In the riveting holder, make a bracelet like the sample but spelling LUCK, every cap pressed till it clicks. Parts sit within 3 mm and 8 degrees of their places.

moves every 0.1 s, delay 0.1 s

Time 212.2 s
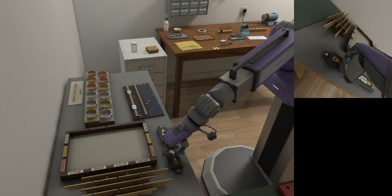C534 R523659388500600500402500479000t518538604i520554603m507534579r492529572l483531564e569603413

R500510501m500499496r500499496l501500496
R500512501i504483487m500499496r500499496
R500513501t503518487i504482486m500499496r500499496l500500497
Rt503518488m500499496r500500496l500500498
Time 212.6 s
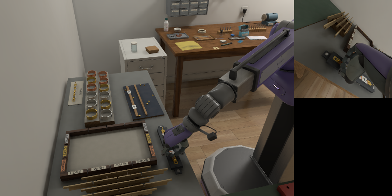C534 R523659388500600500402500479000t517539603i520555602m507533575r492529568l483531560e569604413

hold
R500509501i504482487m500500497l501500499
R500506501r500501498
R500503501
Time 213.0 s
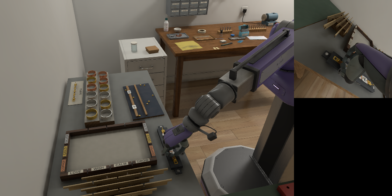C534 R523659389500600500402500479000t518539603i520555602m507532571r492528565l483531557e569604413

R500501501
R500501501
R500501501
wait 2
Rt501510494i502490494
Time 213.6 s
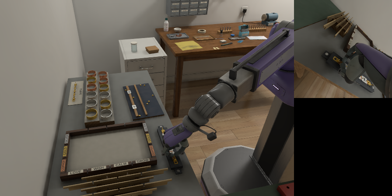C534 R523659388500600500402500479000t518539604i520555603m507532570r493529564l483531557e569603413

Rt500500499i500500499r500499500
Rt500499500i500501500r500499500
Rr500501500
Rt500498501i500501501r500501500
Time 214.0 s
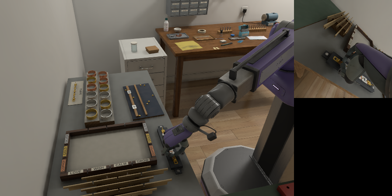C534 R523659388500600500402500479000t517538603i520555602m507532570r493528565l483531557e569603413

Ri499502501
Rt500494501i499506502m500500501l500500501
Rt500494500i498511503m500500503r499500505l499500502
Rt500496500i498511502m500502511r499499506l499500508
Rt500499500i499504501m500501508r499501509l500500506
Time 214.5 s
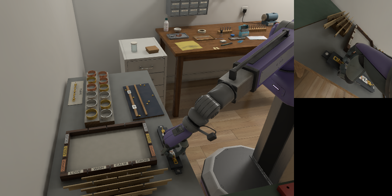C534 R523660388500600500402500479000t517533604i519560604m507532571r493529566l483531558e569604413

R500498501i500499500m500501508r499502508l500501509
R500496501m500501506r500501503l500500505
R500494501r500501504l500501506
R501493501r500501502l500501502
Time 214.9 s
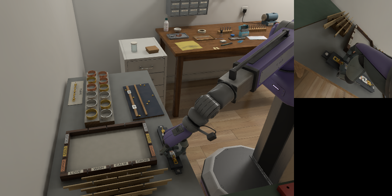C534 R523659389500600500402500479002t517532604i518564605m507533581r491530576l482531567e569603413

R499490506500504501500m499501503l500501502
R496485516500510501500m499501502l500501502
R493484531500514500500
R489487545500516500500m500502501
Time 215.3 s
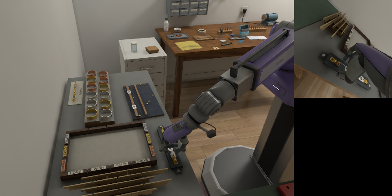C534 R522655391500600500401500485002t517532604i518564605m506534585r491531578l482532569e569600414

R487493553500516500500
R486497556500516500500m500501501
R486499558500517500500
R485499558501517500500
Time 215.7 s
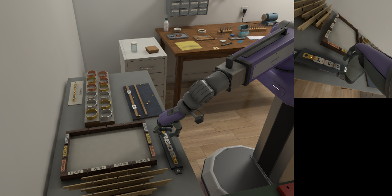C534 R518652409500600500400500506003t517532604i518564605m506536586r491532578l482532570e567597425

R485499558501517500500
R485499558501516500500
R486499558500516501500
R486499557500517501500
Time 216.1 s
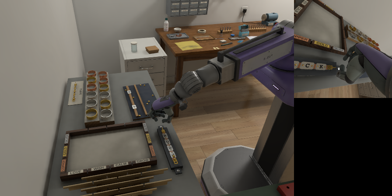C534 R512652432500600500404501528003t517532604i518564605m506536586r491532578l482532570e562597438

R486500557501517500500
R486501557501517500500
R486503555501516500500
R487506552501516500500
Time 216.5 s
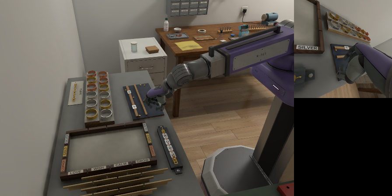C534 R507652454500600499413500549003t517532604i518564605m506536586r491532578l482532570e556597451

R489510544501517500500
R492512532501517500500
R495512519501513500500
R498509509501507500500
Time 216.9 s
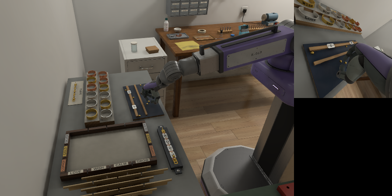C534 R502656471500600500426501567003t517532604i518564605m506536586r491532578l482532570e550600460

R500504503
R500501501
hold
hold
hold
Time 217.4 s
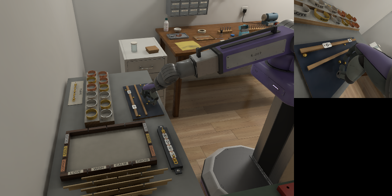C534 R502658473500600500430500572003t517532604i518564605m506536586r491532578l482532570e548603461

R497503501
R494506501
R495507501
R498505500
hold
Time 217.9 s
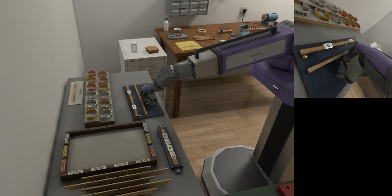C534 R500660473500600500430500572003t517532604i518564605m506536586r491532578l482532570e546604461

hold
hold
Rt500503500i500497499
Rt500505500i501495499
hold
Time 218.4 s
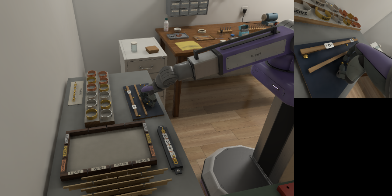C534 R500661473500600500430500572001t517533604i518563605m506536586r491532578l482532570e546605461

Ri501495499
Ri500496499
Rt500501500i500496499
Rt500502500i500496499
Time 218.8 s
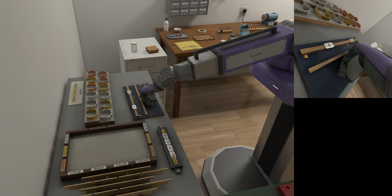C534 R500661473500600500430500572000t517537604i519557603m506536586r491532578l482532570e546605461

Rt500503500
Rt500502500i500499500
Rt501501498i501498498m500500499r500499498l501500499
Rm500499496r500499496l501499497
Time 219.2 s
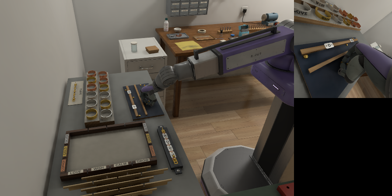C534 R500661473500600500430500572000t517538604i519555603m506536586r491532578l482532570e546605461

R500499501t501502498i501497498m500498496l501499496
R500497501t500502499m500498496r500499496l501499496
R501495501m500499496r500499496
R501492501
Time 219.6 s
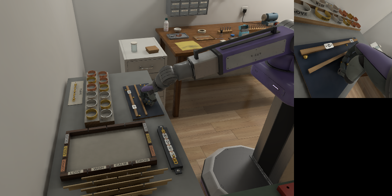C534 R500660473500600500430500572000t518538604i520554603m506534582r492530574l483531566e546605461

R501489501i500498499m500500497r500499496l501500499
R501489500
hold
hold
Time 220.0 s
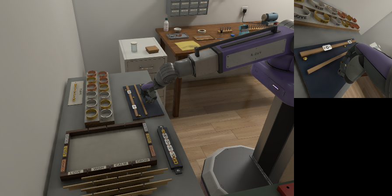C534 R500657473500600500430500572000t518538604i520554603m506534579r492529572l483531564e546602461

R500499501
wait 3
R502495496500494500500
R503490490500488500500
R507488478499484501500
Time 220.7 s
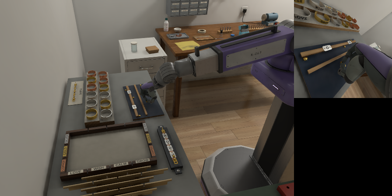C534 R500656473500600501429500570000t518538604i520554603m506534578r492529571l483531564e546601461

R511490466499483501500
R514493454500483500500
R516495448500484500500
R516498444499484500500
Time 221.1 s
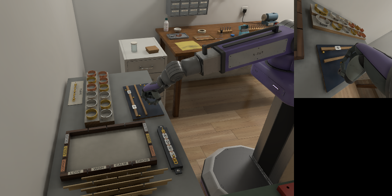C534 R503653461500600501415500553000t518538604i520554603m506534578r492529571l483531564e553598455

R517499444499484500500
R517499444499483500500
R517499444499483500500
R516499444499483500500
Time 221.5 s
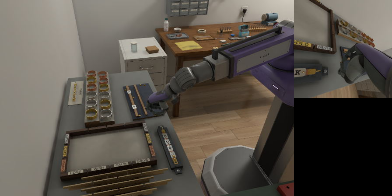C534 R510652438500600501406499533000t518538604i520554603m506534578r492529571l483531564e560598442

R516500445499484499500
R516500445499484499500
R516500445499484500500
R515501447499483500500
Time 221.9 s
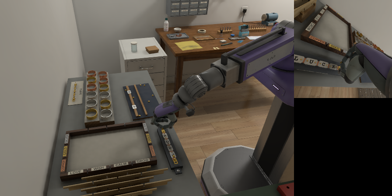C534 R516652416500600501401500511000t518538604i520554603m506534578r492529571l483531564e565598429

R514504452499483500500
R511507463499483500500
R508509476499485500500
R504507487499490499500
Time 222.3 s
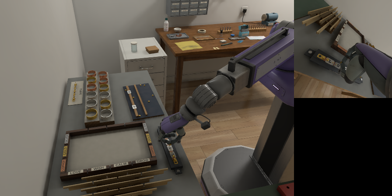C534 R521654397499600501401499488000t518538604i520554603m506534578r492529571l483531564e569599419

R502505495
hold
R501501501
hold
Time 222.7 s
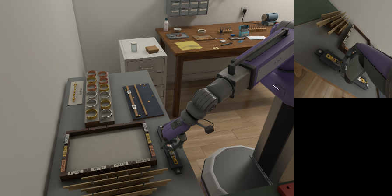C534 R522656394500600500402500480000t518538604i520554603m506534578r492529571l483531564e568601418

R500499501
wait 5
R500501501
R500504501
R500505501
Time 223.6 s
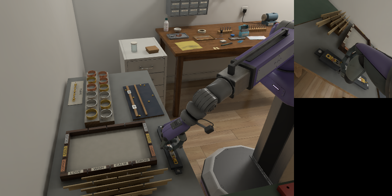C534 R522657394500600500402500480000t518538604i520554603m506534578r492529571l483531564e568601418

R500504501
R500502501
Rt499503498
hold
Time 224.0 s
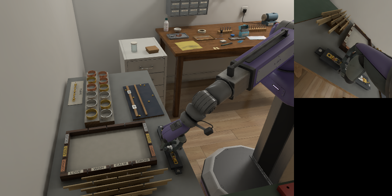C534 R522659394500600500402500480000t518538604i520554603m506534578r492529571l483531564e568603418

hold
Rt500501499i500499499r500500499
Rt501500500i500499500r500500499l500500499
Rt500499500i500501500r499500500l499500500
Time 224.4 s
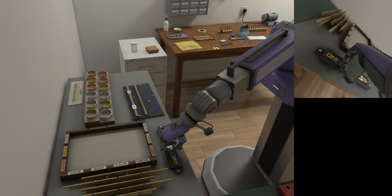C534 R522659394500600500402500480000t517538604i520555603m506534578r492529571l483531564e568603418

Rr499500500l500500501
Rt500498500i500502500r500500501l501500501
Rt500495501i499506501m500501503r500501503l501501502
Rt500494502i499507502m500501505r500501503l500501502
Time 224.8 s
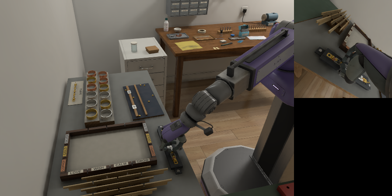C534 R522659394500600500402500480000t518537604i520556603m506534578r491529572l482531564e568603418

Rt500497500m500501506r500501503l499501504
Rm500501505r500501503l500501502
Rm500501503r500501503l500501502
Rm500501502l500501504
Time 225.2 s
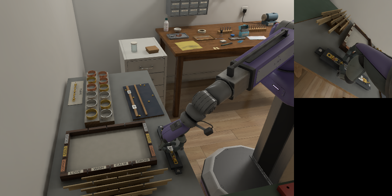C534 R522659394500600500402500480001t518533604i519562605m506535585r491531576l482532567e568603418

R501499500
R501499499
hold
hold
hold
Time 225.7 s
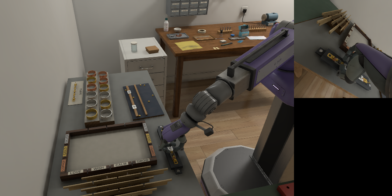C534 R522659393500600500402500480001t518533604i519562605m506536586r491531578l482533570e568603417

Rt500504500i500497499
Rt500505500i500495499
hold
Rt500503500i501495499
Ri501495499
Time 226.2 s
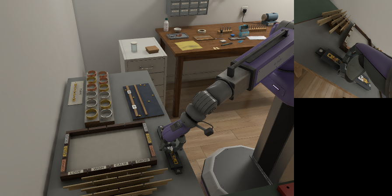C534 R522659393500600500402500480000t518537604i519558604m506536586r491531578l482533570e568603417

Rt500502500
Rt500499499i500499499r500500499l501500500
Rm500499497r500499496l501499497
Rt500502498i500497498m500498496l501499496
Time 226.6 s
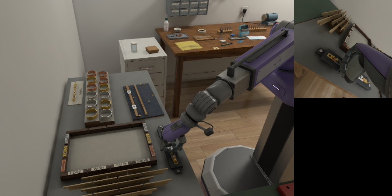C534 R522659393500600500402500480000t518538604i520555603m506536586r491531578l482532570e568603417

Rm500498496r500499496
Rm500498496r500499496l501500497
Rt500502499m500499496r500499496
Rr500499496l501500498
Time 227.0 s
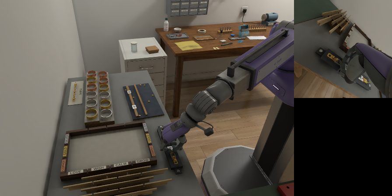C534 R522659393500600500402500480000t518538604i519555603m507534581r492530573l482532565e568603417

Rt500503498i501496498l501500500
R500502501t501507496i502493495r500500498l501500500
R501505501t501508495i502492495m500500499r500500498
R501507501t501509495i501491494l501500500
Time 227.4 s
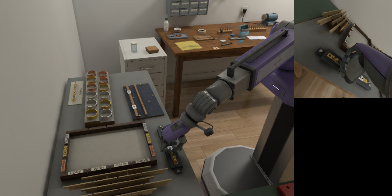C534 R522659393500600500402500480000t518538603i522554603m507534579r492529571l483531564e568603417

R500509501m500500499r500500498
R500510501t502510495i499490494m500500499r500500497l501500499
R499511502t503510495i502489493m500500498
R499512502t502509496i502490495
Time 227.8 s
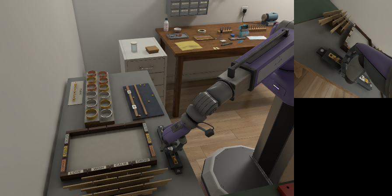C534 R522659393500600499402500479000t516539603i520556602m507534578r492530570l483531563e568604417

R499511502t502506498i501493497m500499500l500500501
R499508502t502504499i501494498m500500501r499500500l500500502
R499504502t502503500i501494499m500500503r499500501l500500503
R499501502
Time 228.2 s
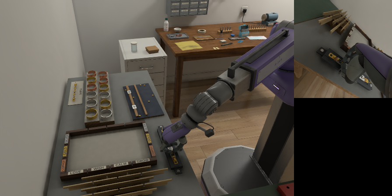C534 R522660393500600499402500480000t516539602i520556602m507533578r492529570l482531563e568604417

R499499502m500501503r500501502l501500503
hold
Rt501504498
Rm500500501
hold
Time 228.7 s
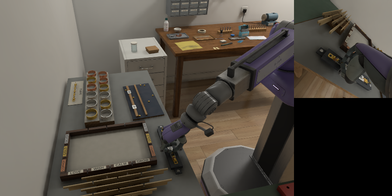C534 R522659393500600500402500480000t517538604i520555603m507534581r492530573l483531565e568603417

hold
Rt500502499i500498499l500500501
Rt500500499i500500499l500500499
Rt500499500i500501500l501500500
Rl501500500
Rt500498500i500502501
hold
Rt500494501i499506502r500500501l500500501
Rt500494501i498510503m500501502r500500502l500501502
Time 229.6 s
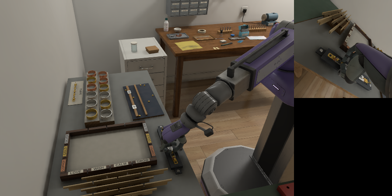C534 R522659393500600500402500480000t517536603i520556603m507534581r492530573l483531565e568603417

Rt500496501i498509502m500501504r500501503l500501504
Rt501500500i499504500m500501503r500501503l500502504
R501498501i500500499m500501503l500501502
R501496501i500498499r499500501l500501502
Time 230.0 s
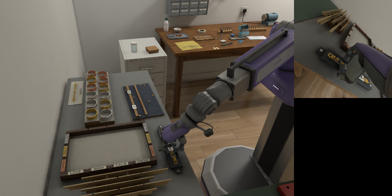C534 R522659393500600500402500480004t517531604i518565605m507535585r492531576l482531568e568603417

R500494501
R500492501r500500501l500500502
R499489507
R497485516
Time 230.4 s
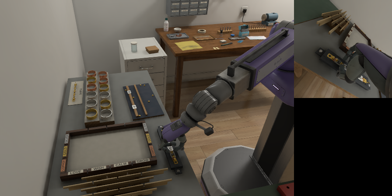C534 R522658393500600500402500480003t518532604i518564605m507536586r491531578l482532570e568602417

R493485531500499500500
R490488546
R487493556
R487496559500499501500
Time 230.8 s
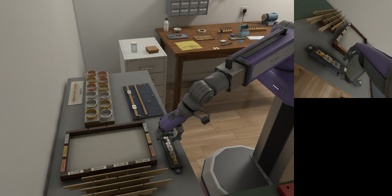C534 R520653404500600500402500479002t518532604i518564605m507536586r492531578l482532571e567598427

R486498560
R487499560
R487500558
R487500559
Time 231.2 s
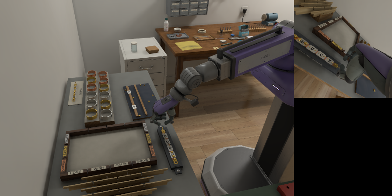C534 R514652427500600500403500478002t518532604i518564605m507536586r492531578l482532571e564597446

R487499560500499500500
R487499560
R487500558
R486500558501500500500
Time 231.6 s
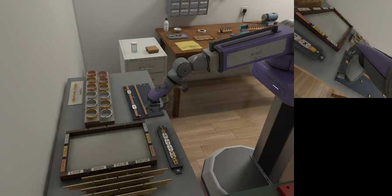C534 R509652450500600499403500477002t518532604i518564605m507536586r492531578l482532571e560597465

R487503556
R488506553501499500500
R491510544
R493512532
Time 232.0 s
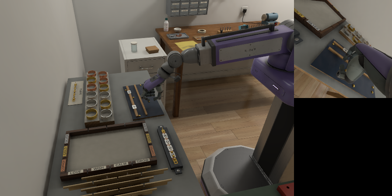C534 R504653471500600499403500476002t518532604i518564605m507536586r492531578l482532571e555598482

R496511518
R498507508
R500504503
hold
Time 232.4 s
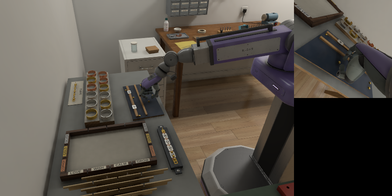C534 R502658480500600500403500476002t518532604i518564605m507536586r492531578l482532571e552602489

hold
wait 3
R501500499
hold
hold
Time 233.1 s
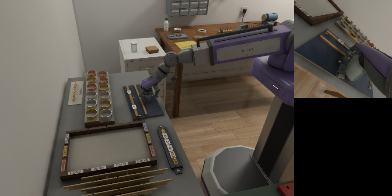C534 R502658480500600500403500476002t518532604i518564605m507536586r492531578l482532571e552602489

hold
R499503497
R497506495
R497506495
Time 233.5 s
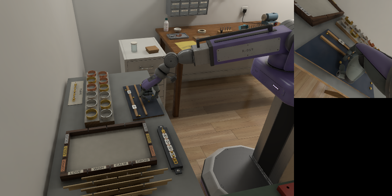C534 R502659479500600500403500476002t518532604i518564605m507536586r492531578l482532571e552603489

R499504499
R501502500
R501501501
hold
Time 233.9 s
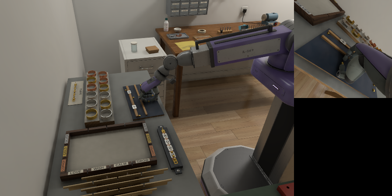C534 R501661479500600500403500476002t518532604i518564605m507536586r492531578l482532571e551605488

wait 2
Rt500503500i501497500
Rt500504500i501495499
hold
Rt499503500i500495499
Ri500496499
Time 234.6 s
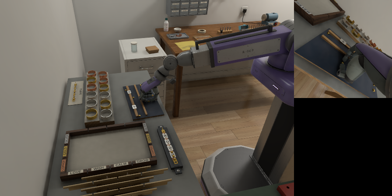C534 R501661479500600500403500476000t518535604i519559604m507536586r492531578l482532571e552605488

Rt500502500i501496499
Rt500502500i501496499
Rt500501500i500499500
Rt500501498i500499499m500500499r500499497l501500498
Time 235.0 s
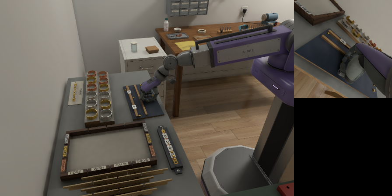C534 R501661479500600500403500476000t517538604i520555603m507536586r492531578l482532571e552605488

Rm500499496r500499496l501500497
Rt501502499i501497499m500498496r500499496l501499496
R500498500m500498496r500499496l501499497
R500497500m500499496r500499496l501500497
